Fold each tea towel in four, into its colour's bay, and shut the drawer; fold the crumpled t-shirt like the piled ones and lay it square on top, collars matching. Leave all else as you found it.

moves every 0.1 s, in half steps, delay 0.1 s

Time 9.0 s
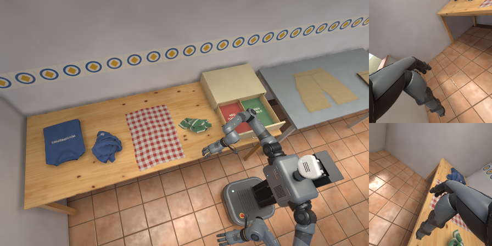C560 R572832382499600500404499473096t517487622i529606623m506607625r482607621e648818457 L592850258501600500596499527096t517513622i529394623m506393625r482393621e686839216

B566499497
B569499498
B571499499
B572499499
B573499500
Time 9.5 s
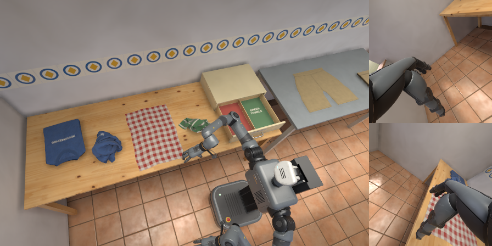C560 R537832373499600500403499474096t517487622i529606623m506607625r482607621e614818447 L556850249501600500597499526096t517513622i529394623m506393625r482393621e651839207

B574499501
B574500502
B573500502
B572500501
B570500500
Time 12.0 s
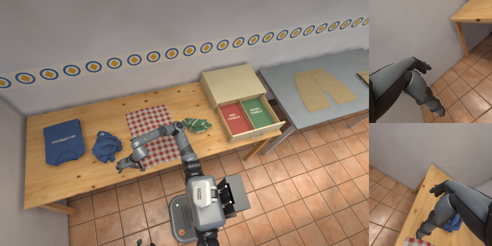C560 R435832354499600500402499481096t517487622i529606623m506607625r482607621e512818421 L445850229501600500598499519096t517513622i529394623m506393625r482393621e535839179

B512499452
L499500502 B513499446
B514499440
L499500502 B516499435
R501500502 L499500502 B517498430
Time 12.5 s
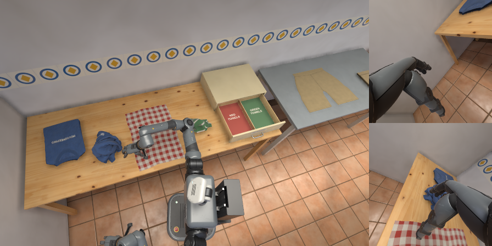C560 R441832379499600500400499501096t517487622i529606623m506607625r482607621e529818429 L426850254501600500600499499096t517513622i529394623m506393625r482393621e505839187

B518498426
B518498424
B519498423
B520498420
B520498417
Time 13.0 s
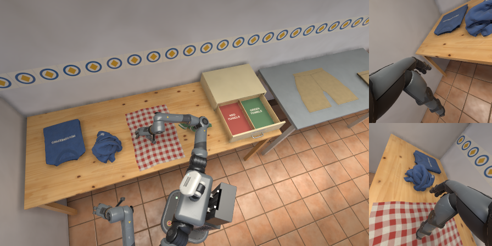C560 R458832411499600500404499529096t517487622i529606623m506607625r482607621e556818434 L408850296501600500596499471096t517513622i529394623m506393625r482393621e466839208

L499500502 B520498416
B520498416
R502500501 B520498417
B520498418
B520498420
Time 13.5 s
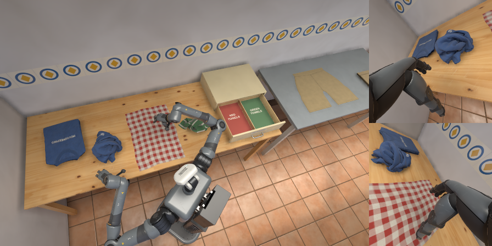C560 R487832439500600501418499558096t517487622i529606623m506607625r482607621e586818430 L403850346501600500582499442096t517513622i529394623m506393625r482393621e430839244

B519498422
B518498425
B517498428
B516498433
B515498437
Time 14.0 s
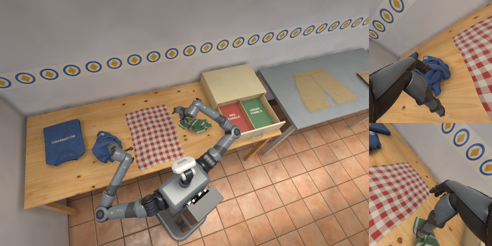C560 R519832456500600501438499579096t517487622i529606623m506607625r482607621e612818419 L412850390501600499562499421096t517513622i529394623m506393625r482393621e409839286

L501500498 B514498442
B512498448
B511498454
R499498498 L499498498 B509498460
B508499467
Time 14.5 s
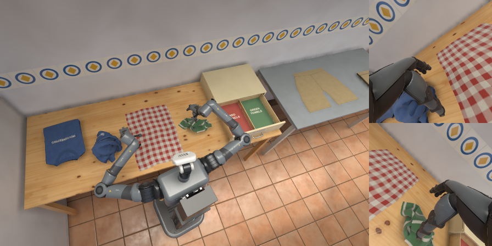C560 R544832462500600501455499589096t517487622i529606623m506607625r482607621e628818406 L425850419500600499545499411096t517513622i529394623m506393625r482393621e401839319

R498500499 L499500498 B506499474
B504499480
B502499486
R499498498 L499498498
hold
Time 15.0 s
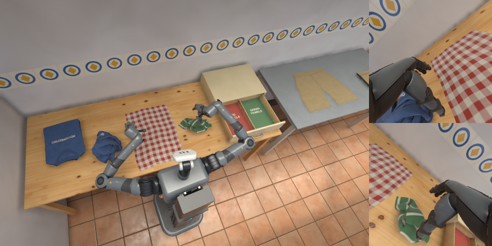C560 R552833463500600501462499592096t517487622i529606623m506607625r482607621e634818400 L431850428500600499538499408096t517513622i529394623m506393625r482393621e400839332

hold
hold
hold
R480502497t500505501i499495501m500494500r500495500 L500502500t500495501i499505501m500506500r501506500 B500500500
R458506493t500511502i499489501m500489500r501489500 L499506502500502500500t500489502i499511501m500511500r501511500
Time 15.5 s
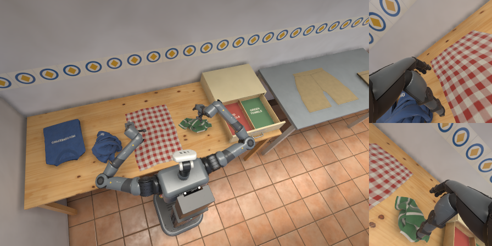C560 R552832463500600501462499593096t517487622i529606624m506607625r482607621e634818400 L432850428500600499538499407096t517513622i529394624m506393625r482393621e400839333

R437512489500502500500i499489501m500488500r501488500 L497512503i499511501m500512500r501512500
R424518488500504500500t500507500i499490500m500488500r501489500e463494552 L497516505500502500500t500493500i499510500m500511500r501511500
R422522490t500504500i500495500m500495500r500495500 L498518506t500496500i500505500m500505500r500505500
R426528491t500504500i500496500m500496500r500496500 L501520504502504501500t500496500i500504500m500504500r500504500
R432530490499502502500t500502500i500499500m500499500 L501522504t500498500i500501500m500501500
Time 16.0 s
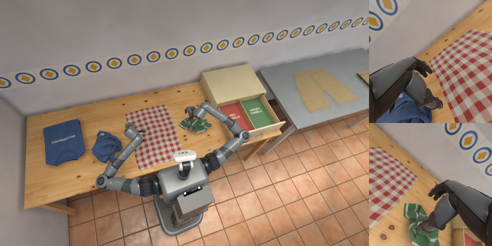C560 R534837460500600500464500593075t517500624i528591625m506592625r483592621e626815411 L431854429500600499536499407076t517500624i528409625m506408625r483408621e400840332

R437532487t500507501i500496500m500497500 L499524502500502500500t500492501i500504500m500503500
R442536491500502500500t500502500i500499500m500499500 L497524503500502500500t500499500i500501500m500501500
R450540495500502500500t500505500i500497500m500498500 L498526506500504500500t500495500i500503500m500502500
R455542496t500499499i500501500m500501500 L498530506t500501499i500499500m500499500
R462546496500502500500 L499532504m500499500
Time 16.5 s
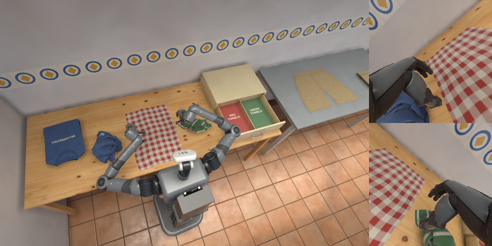C560 R519847458500600500466500594067t517505624i527588625m506589625r484590621e613823423 L431860430500600500533500406067t517495624i527412625m506410625r484410621e401843330

R464552495i500502500m500501500 L499532504i500498500m500499500
R464558495 L499536504
R466566495e474538505 L499540504500502500500
R469570498501502502500e479540501 L499540504
R476574498e482538497 L499544504
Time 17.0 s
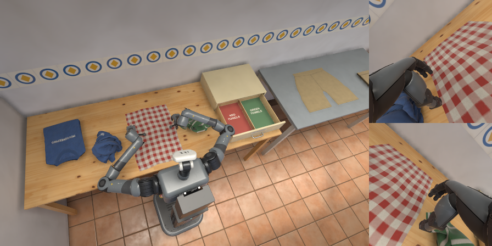C560 R509863457501600500467501594070t517503623i527590625m506590625r484590621e606831426 L430870431500600500533500405070t517496623i527410625m506409625r484410621e402846328

R480576499 L501546504
R484566500 L499538504
R490550499500500500500 L499528502
R496528499 L500516500500502500500
hold
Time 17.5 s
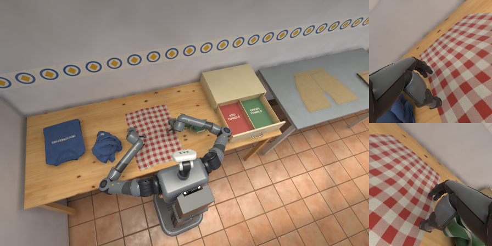C560 R504880457500600500468500595070t517503623i527590625m506590625r484590621e602839426 L430880432500600499533499405070t517496623i527410625m506409625r484410621e404850327

hold
hold
R499512504 L503512497
R498526506498502499500 L504524493
R498532508 L505532491
R496528507498500499500 L504530493498498499500
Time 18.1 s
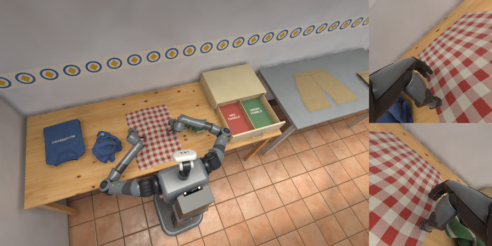C560 R504883458500600499468501595070t517503623i527590625m506590625r484590621e602840425 L431883432500600500532500405070t517496623i527410625m506409625r484410621e404851325

R499518504 L503518497
L502506499500500500500
L500500500
R500498500
hold
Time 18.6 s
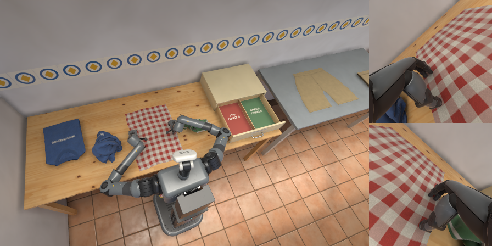C560 R504887459501600499468502595070t517503623i527590625m506590625r484590621e601842425 L431887431500600499532499405070t517496623i527410625m506409625r484410621e405852324

hold
R500502500 L500500500
R500504500 L501504498
R500506500 L501506498
R500506500 L500506500
R500506500 L500506500
